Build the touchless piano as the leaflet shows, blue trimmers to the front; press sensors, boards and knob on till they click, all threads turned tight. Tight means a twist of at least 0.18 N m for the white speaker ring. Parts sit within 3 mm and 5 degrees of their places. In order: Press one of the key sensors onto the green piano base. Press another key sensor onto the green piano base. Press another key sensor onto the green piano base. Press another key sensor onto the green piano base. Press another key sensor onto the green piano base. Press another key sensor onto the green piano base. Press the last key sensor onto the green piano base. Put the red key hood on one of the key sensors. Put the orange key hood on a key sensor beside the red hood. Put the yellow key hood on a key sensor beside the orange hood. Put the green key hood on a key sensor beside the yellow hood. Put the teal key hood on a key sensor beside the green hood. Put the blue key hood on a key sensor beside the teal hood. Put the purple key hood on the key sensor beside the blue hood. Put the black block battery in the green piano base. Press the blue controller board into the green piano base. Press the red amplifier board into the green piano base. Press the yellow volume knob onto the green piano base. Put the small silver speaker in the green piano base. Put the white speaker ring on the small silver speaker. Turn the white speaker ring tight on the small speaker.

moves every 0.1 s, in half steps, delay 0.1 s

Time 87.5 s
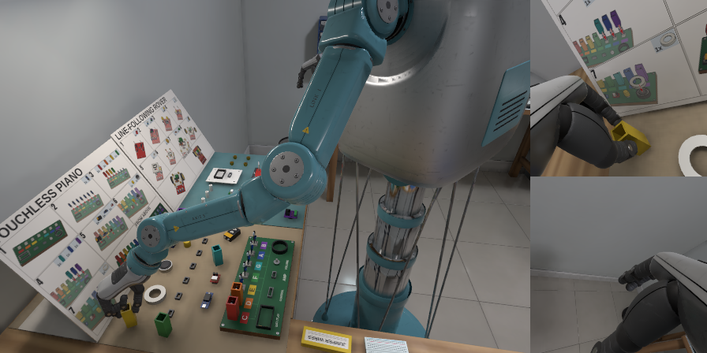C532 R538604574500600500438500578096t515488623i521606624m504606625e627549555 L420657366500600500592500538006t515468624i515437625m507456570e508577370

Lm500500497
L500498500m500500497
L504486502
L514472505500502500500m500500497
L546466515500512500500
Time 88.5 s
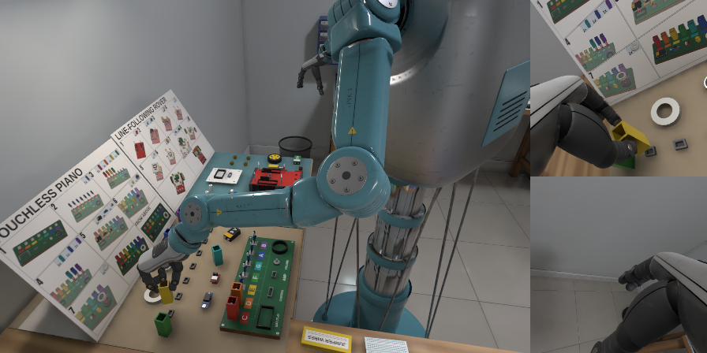C532 R538604574500600500438500578096t515488623i521606624m504606625e627549555 L446645375500600500599500514007t515468624i515437625m507455563e534570353

L612468539502532499500
L612470539502532499500
L608476537502532499500
L598484534502532499500
L569502526502520499500e552484503
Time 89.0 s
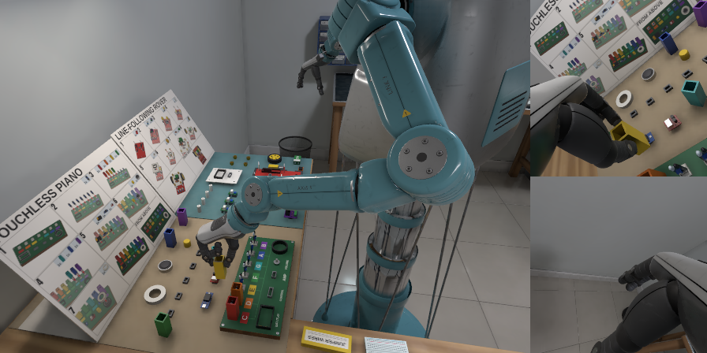C532 R538604574500600500438500578096t515488623i521606624m504606625e627549555 L474638384500600500599500486007t515468624i515437625m507455563e554558346

L538518514e536510515
L515516506500502500500e517512512
Le502502503
hold
hold
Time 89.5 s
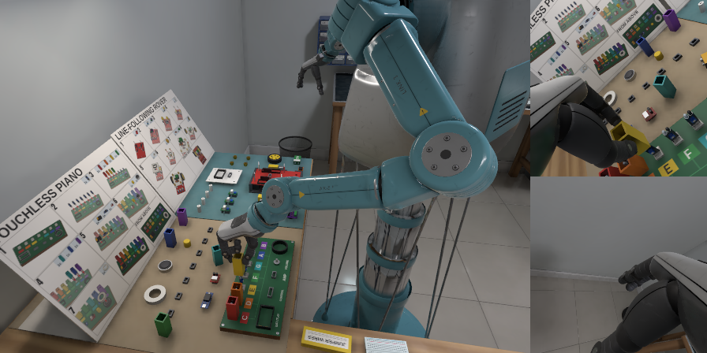C532 R538604574500600500438500578096t515488623i521606624m504606625e627549555 L479640386500600500598500482007t515468624i515437625m507455563e559559349

L504502499501498502500
L506504498502498503500
L503512498
L502522499
L500532500
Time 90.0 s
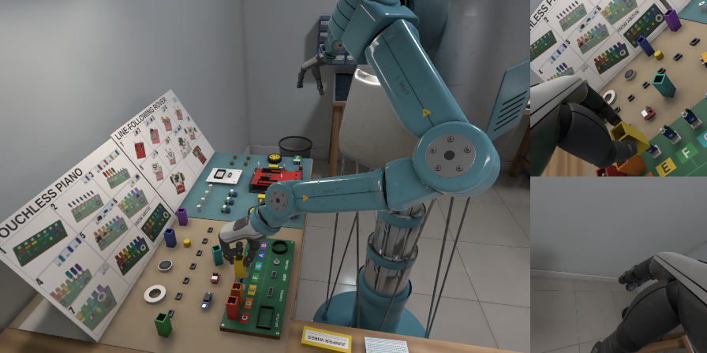C532 R538604574500600500438500578096t515488623i521606624m504606625e627549555 L480643386498600501599502483007t515468624i515437625m507455563e561560350

L500538500
L500540500
L500538500
L500530500
L500522500
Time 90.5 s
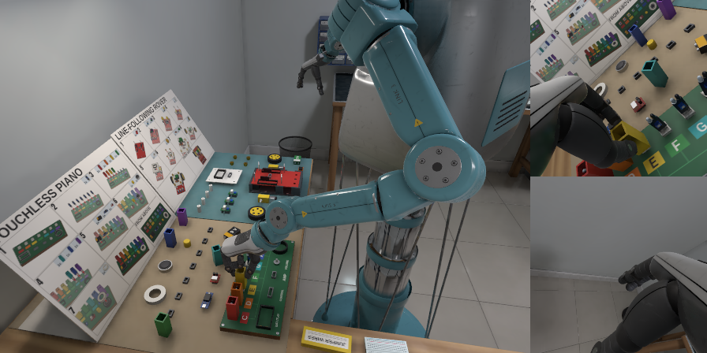C532 R538604574500600500438500578096t515488623i521606624m504606625e627549555 L480653386498600501599502483007t515468624i515437625m507455563e559566354

hold
hold
hold
Lt501492498i501507499
L500498500t500497499i500502499
Lt500501500i500499500
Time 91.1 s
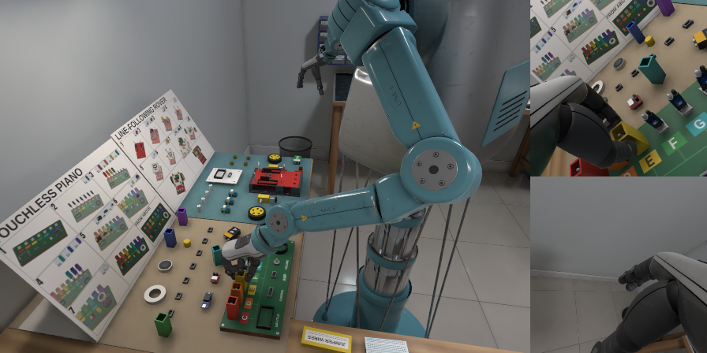C532 R538604574500600500438500578096t515488623i521606624m504606625e627549555 L480654386498600501599502483007t515468624i515437625m507455563e559566354

Lt500502500
L500498500t500502500i500499500
L500494500t500502500i500498500
L500478500t500506500i500494500m500500502
L496462498t500506500m500501506
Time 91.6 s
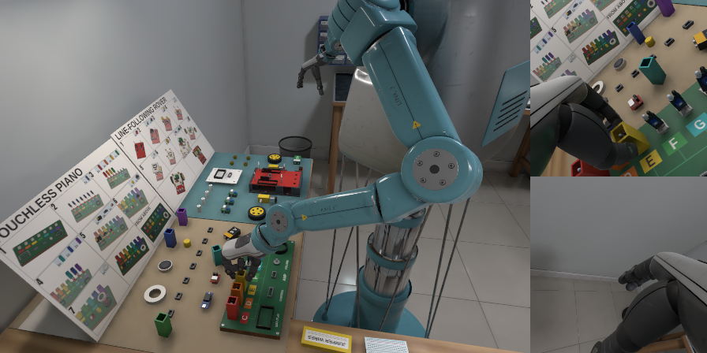C532 R538604574500600500438500578096t515488623i521606624m504606625e627549555 L480653386498600501599502483012t515471624i515434625m507455563e560565353

L475450484500502500500i500497500
L448450467500504500500m500500506
L423472450499508498500m499500506
L404500439499510498500t501501500
L398512434499510498500
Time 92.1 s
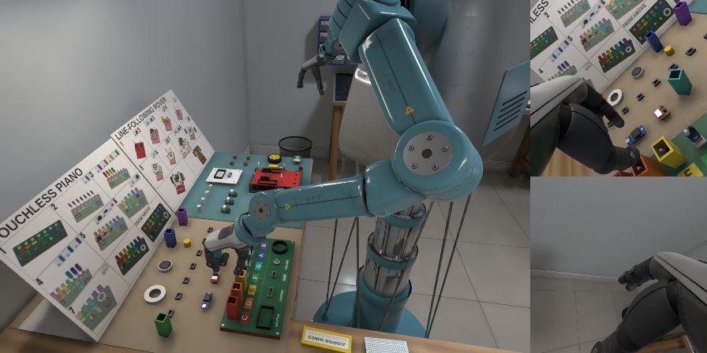C532 R538604574500600500438500578096t515488623i521606624m504606625e627549555 L468643378499600500598501479019t514477624i515430625m506456572e542555343

L399514436500510497500m500500501
L403514438499510498500
L408512444500508500500
L434514459500506500500
L461516474498504501500
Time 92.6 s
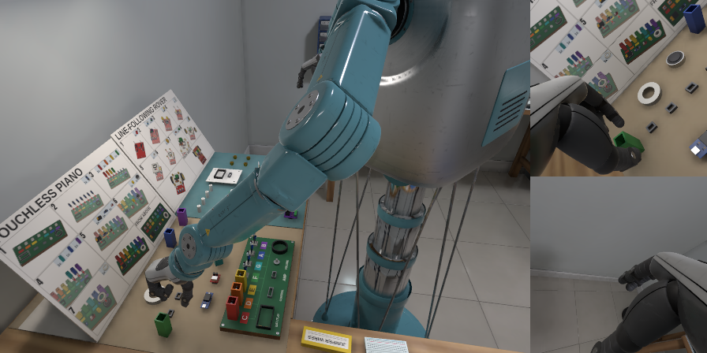C532 R538604574500600500438500578096t515488623i521606624m504606625e627549555 L443647362501600501596500471019t515477624i515430625m506457574e506542346

L484512489
hold
hold
hold
L501508502
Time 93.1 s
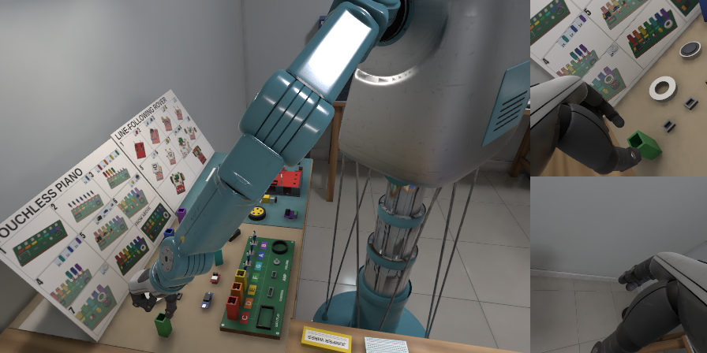C532 R538604574500600500438500578096t515488623i521606624m504606625e627549555 L440649360500600500595500470019t515477624i515430625m506457574e503542348

L501516502
L501526502
L500534500
L498530501
L498520501
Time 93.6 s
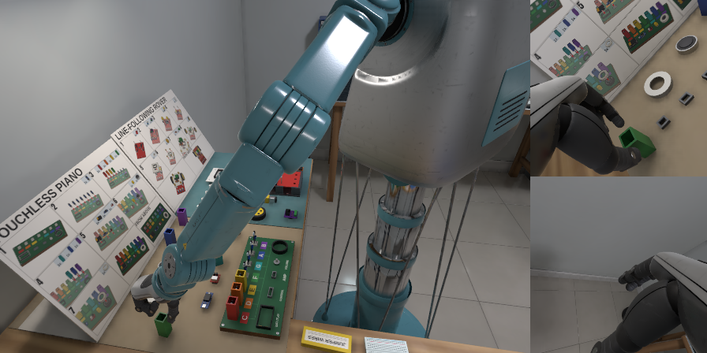C532 R538604574500600500438500578096t515488623i521606624m504606625e627549555 L440655360500600500595500470019t515477624i515430625m506457574e501548351

L500510500
hold
hold
Lt500497500i500501500
Lt500495500i500503500
hold
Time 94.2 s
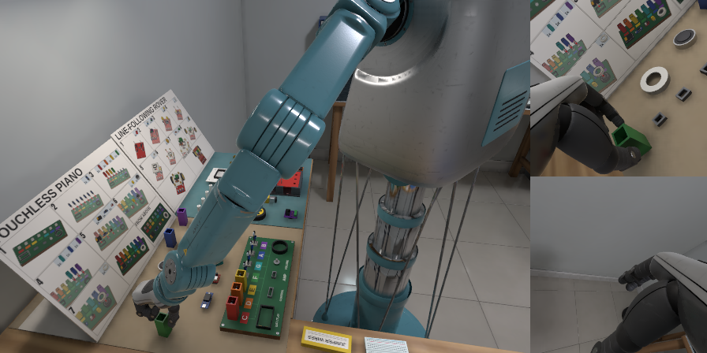C532 R538604574500600500438500578096t515488623i521606624m504606625e627549555 L440657360500600500595500470016t515475624i515430625m506457574e501549351

Lt500496500i500503500
Lt500496500i500503500
Lt500496500i500503500
Lt500496500i500503500
Lt500496500i500503500
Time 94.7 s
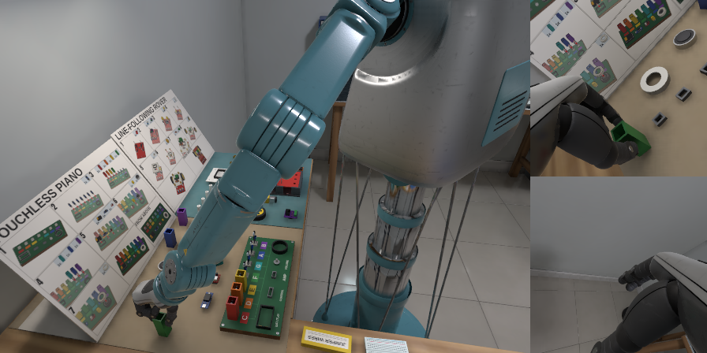C532 R538604574500600500438500578096t515488623i521606624m504606625e627549555 L440657360500600500595500470008t516469624i516434625m506457574e501549351

Lt500501500i500504500
Lt500498499i500502499
Lt500493498i500506498m500500498
Lt501488497i501508498m500500497
Li501508498m500500497
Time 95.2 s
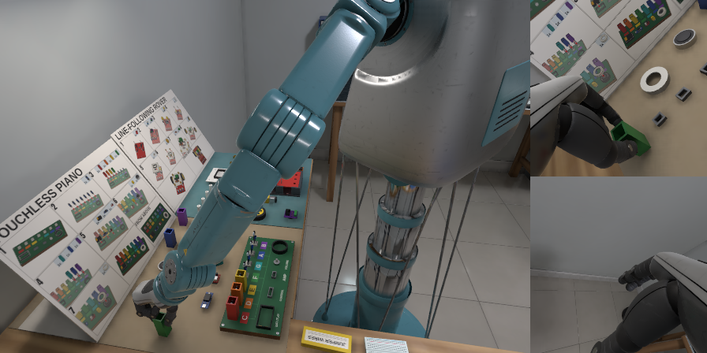C532 R538604574500600500438500578096t515488623i521606624m504606625e627549555 L440657360500600500595500470006t515468624i515436625m506456572e501549351

Li502509498m500500497
Lm500500497
Lm500500497
Lm500500497
L500498500
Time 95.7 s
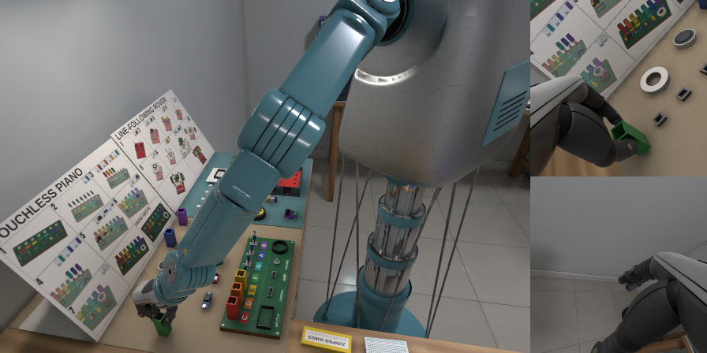C532 R538604574500600500438500578096t515488623i521606624m504606625e627549555 L440657360500600500595500470006t516467624i516436625m506456567e501549351

L501488502m500500497
L506476505
L527466522500498500500m500500497
L547458540500494500500
L564456552500494500500
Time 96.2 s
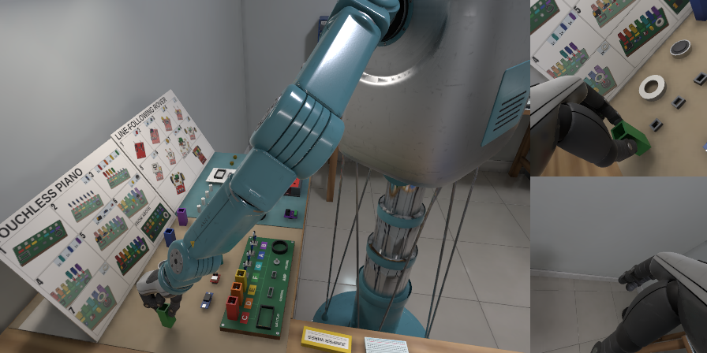C532 R538605574500600500438500578096t515488623i521606624m504606625e627549555 L445650365501600500596499472006t516467624i516436625m506456563e512547345

L573462560500494500500m500499499e626534481
L578468567500494500500e618538497
L578470571500492500500e610538510
L580470573500492500500
L580472570501494502500
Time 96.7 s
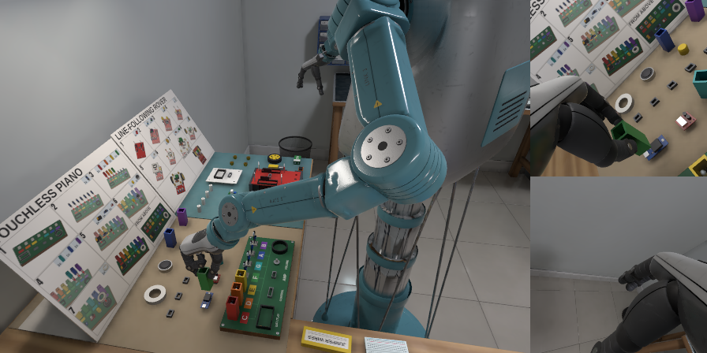C532 R538604574500600500438500578096t515488623i521606624m504606625e627549555 L466641382500600499598499478006t516467624i516436625m506455562e544557345

L576480568503494500500
L570488563502492499500
L548504544
L528518524
L512516509
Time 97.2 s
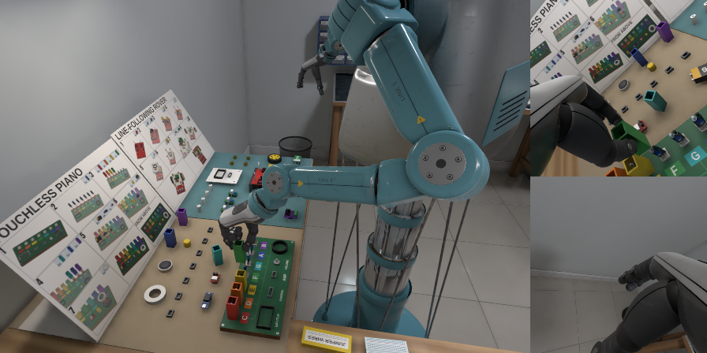C532 R538605574500600500438500578096t515488623i521606624m504606625e627549555 L481640395500600500598500483006t516467624i516436625m506455562e561564353

hold
hold
hold
L503502498502498509500
L508502497502496516500
L509502498502496513500
